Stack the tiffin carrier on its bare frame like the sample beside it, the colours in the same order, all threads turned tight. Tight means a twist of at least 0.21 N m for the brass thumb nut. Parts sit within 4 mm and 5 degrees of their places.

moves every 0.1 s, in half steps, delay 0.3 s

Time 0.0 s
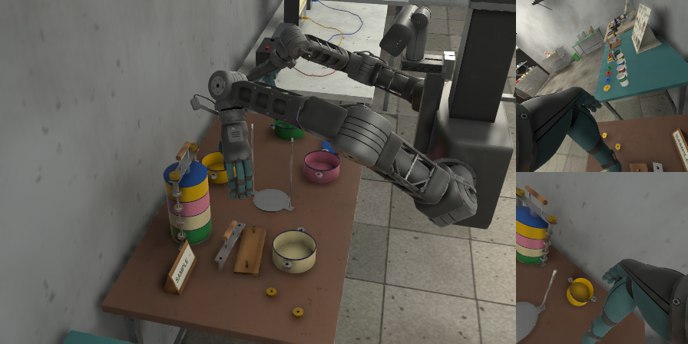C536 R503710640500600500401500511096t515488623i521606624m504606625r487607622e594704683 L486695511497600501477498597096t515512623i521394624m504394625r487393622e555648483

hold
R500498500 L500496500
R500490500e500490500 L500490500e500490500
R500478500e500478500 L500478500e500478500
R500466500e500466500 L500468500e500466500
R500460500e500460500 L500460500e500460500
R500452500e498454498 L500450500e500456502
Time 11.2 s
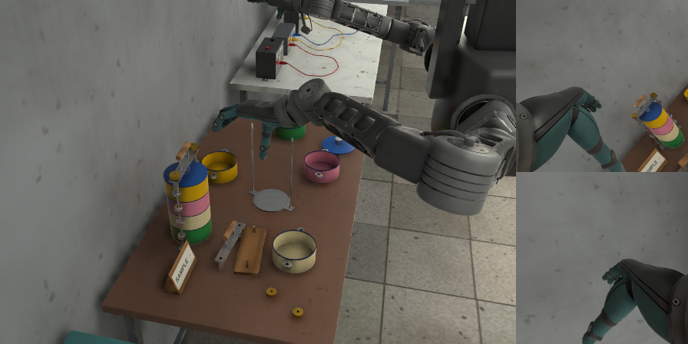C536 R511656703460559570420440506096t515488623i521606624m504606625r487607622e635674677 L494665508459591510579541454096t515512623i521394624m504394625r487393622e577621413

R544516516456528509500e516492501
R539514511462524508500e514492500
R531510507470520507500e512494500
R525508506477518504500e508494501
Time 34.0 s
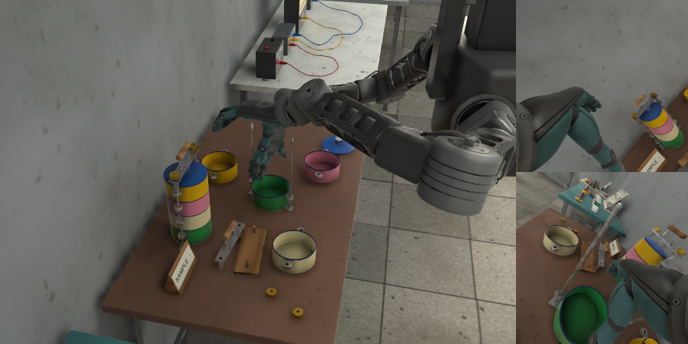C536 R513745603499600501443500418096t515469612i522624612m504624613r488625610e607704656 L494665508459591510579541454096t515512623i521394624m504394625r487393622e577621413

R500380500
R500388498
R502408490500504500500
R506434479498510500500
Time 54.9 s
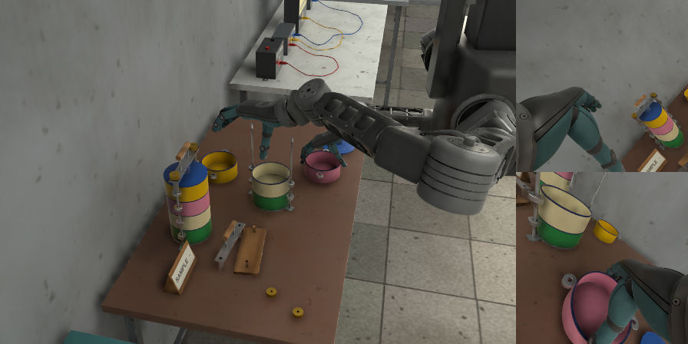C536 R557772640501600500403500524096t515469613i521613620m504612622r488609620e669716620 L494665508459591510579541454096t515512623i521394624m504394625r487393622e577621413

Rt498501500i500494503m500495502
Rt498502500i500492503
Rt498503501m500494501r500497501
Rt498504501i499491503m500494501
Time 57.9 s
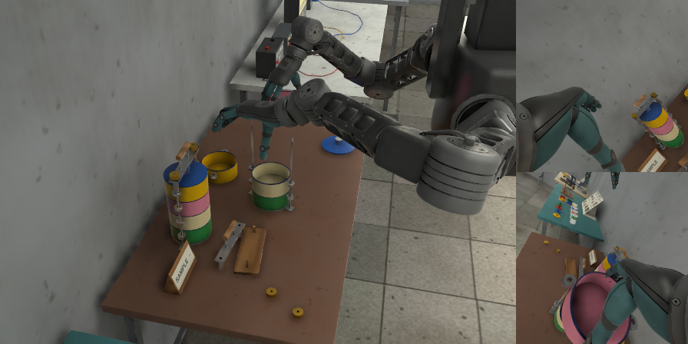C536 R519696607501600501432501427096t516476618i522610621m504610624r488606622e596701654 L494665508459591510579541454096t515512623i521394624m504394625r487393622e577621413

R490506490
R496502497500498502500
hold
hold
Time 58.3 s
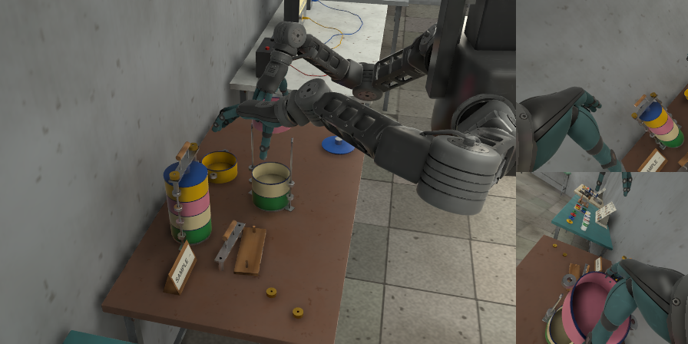C536 R513699601501600501442502419096t516477618i521610621m504610623r487606622e591700650 L494665508459591510579541454096t515512623i521394624m504394625r487393622e577621413

Rm501484502
R500502500
R500508502
R500520502498502498500
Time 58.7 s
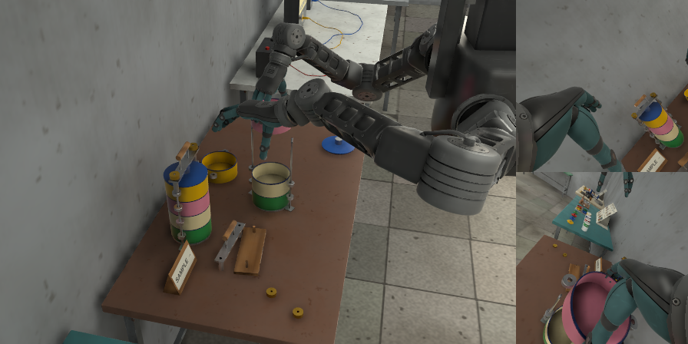C536 R512699601500600501442501419096t516477618i521610621m504610623r487606622e591700650 L494665508459591510579541454096t515512623i521394624m504394625r487393622e577621413

R499534504
R500544502
R500546502
R500538500
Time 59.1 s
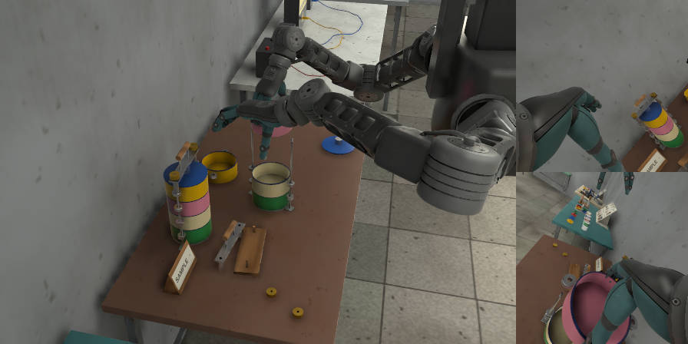C536 R512703602501600500441501419096t516477618i521610621m504610623r487606622e593702650 L494665508459591510579541454096t515512623i521394624m504394625r487393622e577621413

R500526500i499474505m501483502r502491502
R498512500
R500504500
R500500500
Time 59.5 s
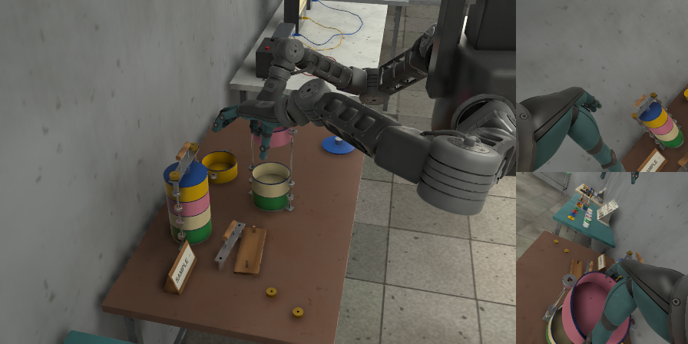C536 R512711602501600500441501419096t516477618i521610621m504610623r487606622e597704650 L494665508459591510579541454096t515512623i521394624m504394625r487393622e577621413

hold
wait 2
R498500500502502502500
R498504500
R500508500
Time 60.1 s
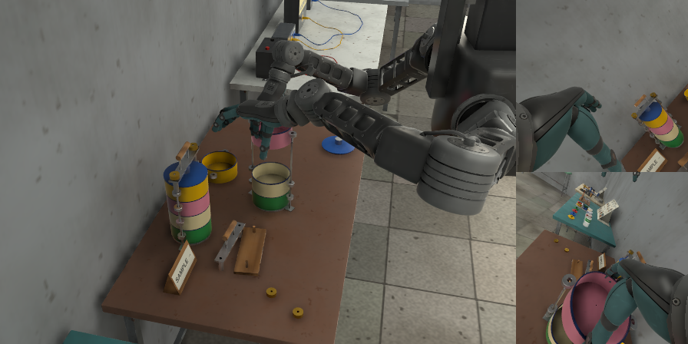C536 R512712602501600500441501419096t516476618i522610621m504610623r488606622e597705650 L494665508459591510579541454096t515512623i521394624m504394625r487393622e577621413

R500510500
R500510500
R500510500
R500510500
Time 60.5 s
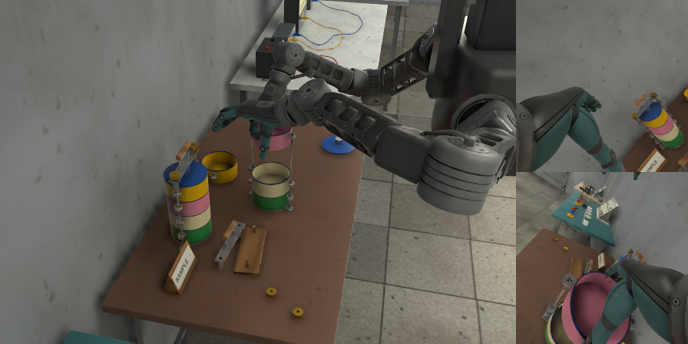C536 R512714602500600501441501420096t516476618i522610621m504610623r488606622e598705650 L494665508459591510579541454096t515512623i521394624m504394625r487393622e577621413

R500512500
R500512500
R500510500
R498510500
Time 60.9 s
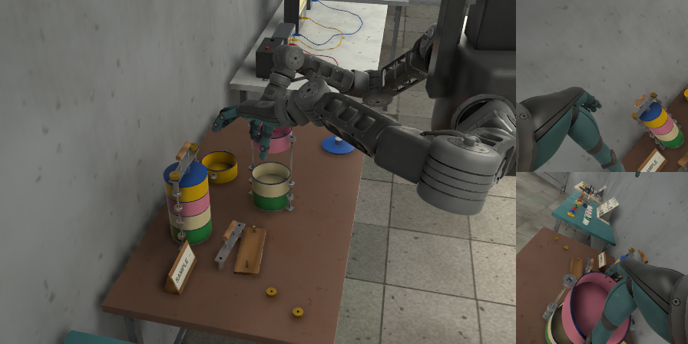C536 R512716602500600501441501420096t516476618i522610621m504610623r488606622e599706650 L494665508459591510579541454096t515512623i521394624m504394625r487393622e577621413

R498510500
R500510500
R500508500
R500506500
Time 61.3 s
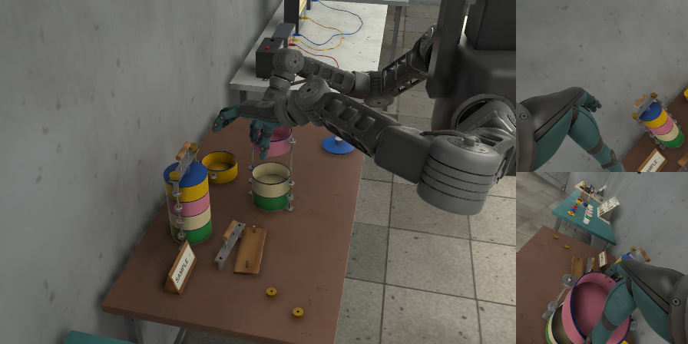C536 R512719602500600501441501419096t516476618i522610621m504610624r488606622e600706650 L494665508459591510579541454096t515512623i521394624m504394625r487393622e577621413

hold
hold
hold
R500502500
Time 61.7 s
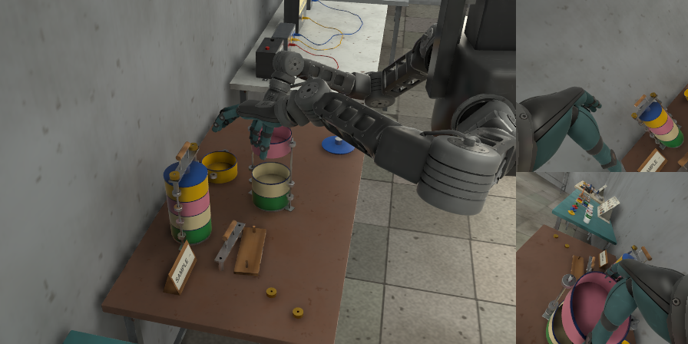C536 R512720602500600501441501420096t516476618i522610621m504610623r488606622e601707650 L494665508459591510579541454096t515512623i521394624m504394625r487393622e577621413

R500506500
R500514500
R500522500
R500532500
R500540500
R500546502e514514490
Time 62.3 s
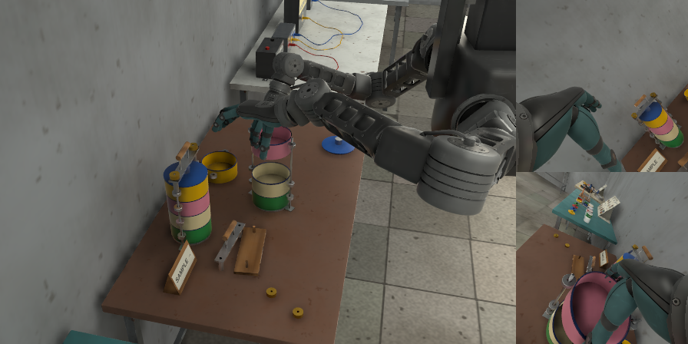C536 R512723602500600501441501420096t516476618i522610621m504610623r488606622e602707650 L494665508459591510579541454096t515512623i521394624m504394625r487393622e577621413

R500550502
R500550500500498500500
R500544500
R500536500
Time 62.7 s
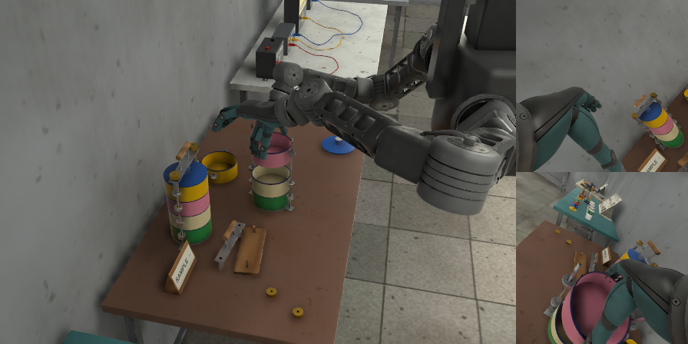C536 R512732602500600501441501419096t516476618i522610621m504610624r488606622e605710648 L494665508459591510579541454096t515512623i521394624m504394625r487393622e577621413

R500528500
R500520500
R498514500
R498510500i498473505m501483502r502490502
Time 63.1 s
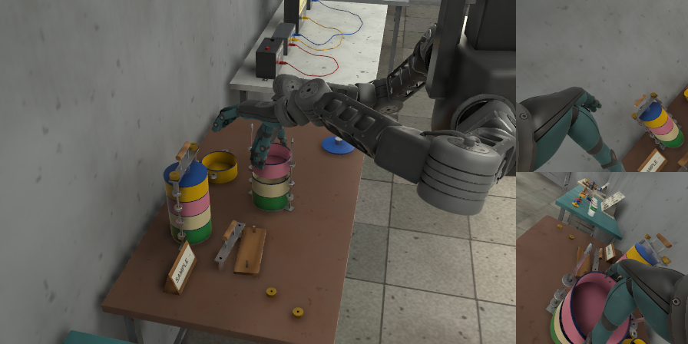C536 R512741602501600501442501419096t516476618i522610621m504610624r488606622e607712647 L494665508459591510579541454096t515512623i521394624m504394625r487393622e577621413

R500508500
hold
hold
hold
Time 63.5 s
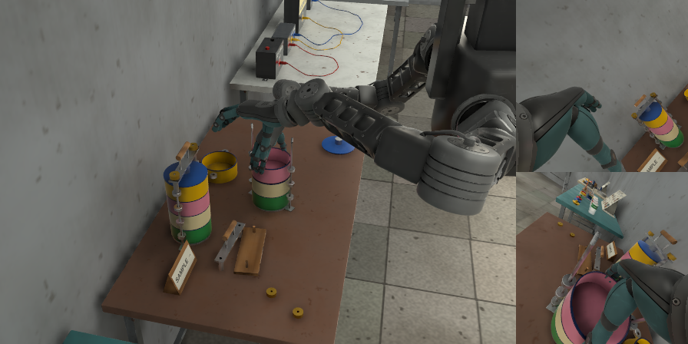C536 R512744602500600501442501419096t516476618i522610621m504610624r488606622e608712646 L494665508459591510579541454096t515512623i521394624m504394625r487393622e577621413

R500500500t500514506i499487504m501492502r501495501
Rt500499500i500500501m500500501r500500501
Rt500499499i500502499m500502499r500503499
Rt498499498i500504497m500505497r500505497
Rt501496496i499507494m500507494r500512492
Rt498497496i499510493m500509493r500509494
Rt498499498i499505497m500506495r500509494
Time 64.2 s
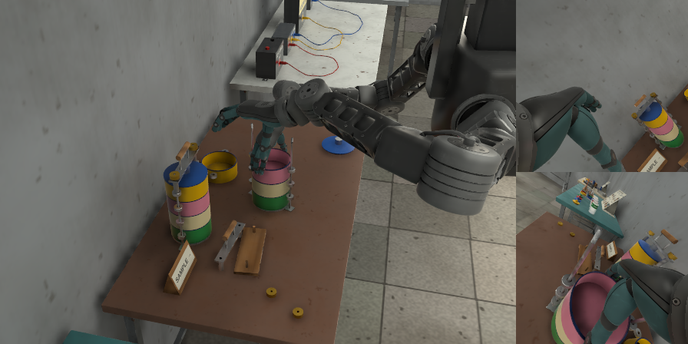C536 R512744602500600501442501419096t517473616i522613620m504612623r488608622e608712646 L494665508459591510579541454096t515512623i521394624m504394625r487393622e577621413

Rt498503501m500503498
Rt500503502
hold
Rt500502501
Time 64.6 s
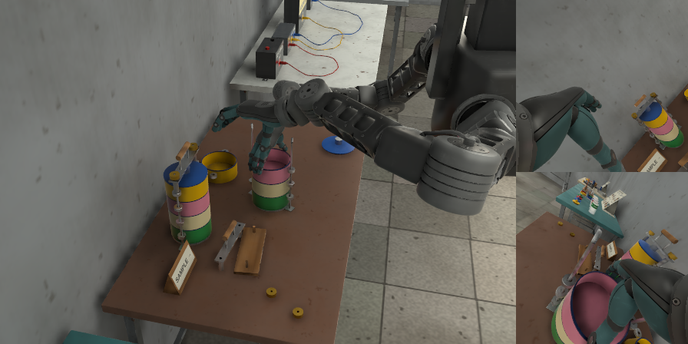C536 R512744602500600501442501419096t515470612i521621614m504620617r488618615e608712646 L494665508459591510579541454096t515512623i521394624m504394625r487393622e577621413

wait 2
R500490500t500496497i500504497m500504497r500504497
R500478500t500495497
R500454500
R500434500t500499500
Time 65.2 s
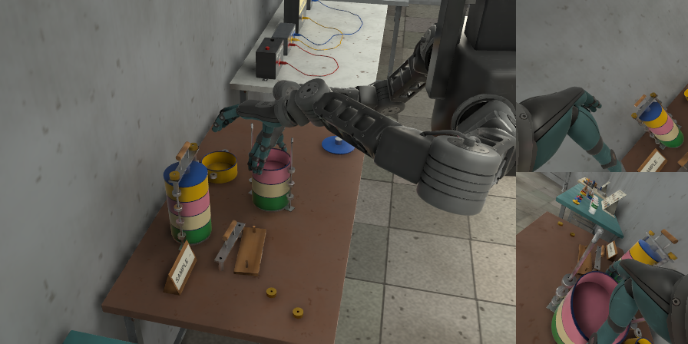C536 R512744602501600501442501419096t515473614i521620615m504621616r488621613e608712647 L494665508459591510579541454096t515512623i521394624m504394625r487393622e577621413

R498408502
R500390500t500501500
R500382500e456474507
R498388502e453474502
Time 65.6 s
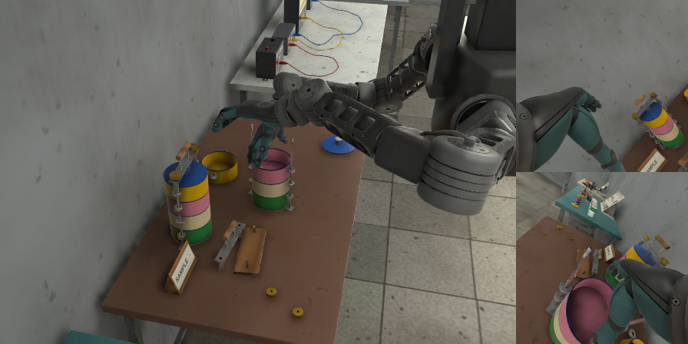C536 R512733602500600501442501419096t515469612i521624612m504625613r488625610e604709649 L494665508459591510579541454096t515512623i521394624m504394625r487393622e577621413

R491408507500504500500
R481432517500510502500
R468468531499518504500
R454498543499524508500
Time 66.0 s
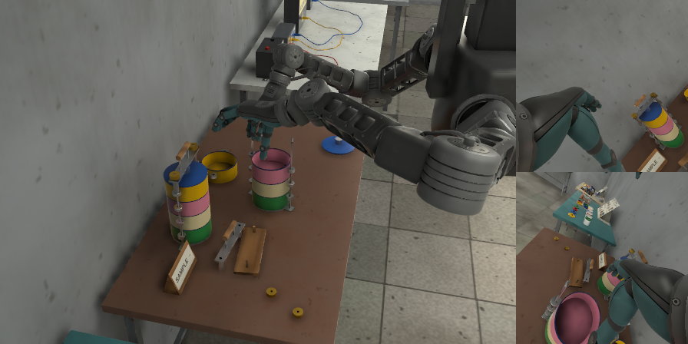C536 R512709602500600501441501419096t515469612i521624612m504625613r488625610e595703650 L494665508459591510579541454096t515512623i521394624m504394625r487393622e577621413

R438526554498530510500
R426544564498536512500
R421554571498540514500
R418558573497542516500
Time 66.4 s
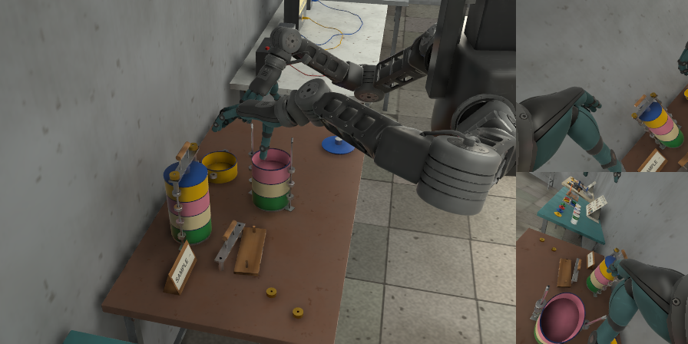C536 R504704609496600501430498428096t515470612i521624612m504625613r488625610e593702651 L494665508459591510579541454096t515512623i521394624m504394625r487393622e577621413

R414560574497542516500
R414560574497542516500
R414558574497544516500
R417558571498542514500
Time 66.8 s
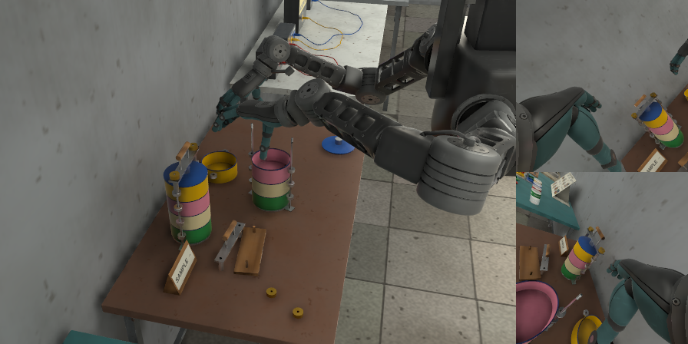C536 R487715625487599501413489452096t515470612i521624612m504625613r488625610e594704648 L494665508459591510579541454096t515512623i521394624m504394625r487393622e577621413

R426556562498540512500
R438556550499538508500
R462562530498536498500
R484566507494534487500
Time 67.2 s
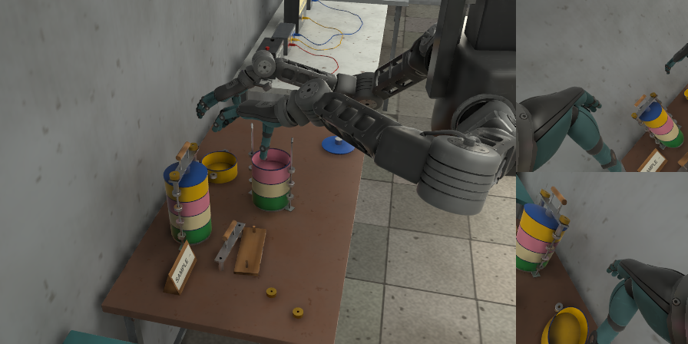C536 R469727640479598504404480480096t515470612i521624612m504625613r488625610e588705642 L494665508459591510579541454096t515512623i521394624m504394625r487393622e577621413

R508574487492532478500
R523580475491530472500
R524578478492524476500
R515568484495516485500
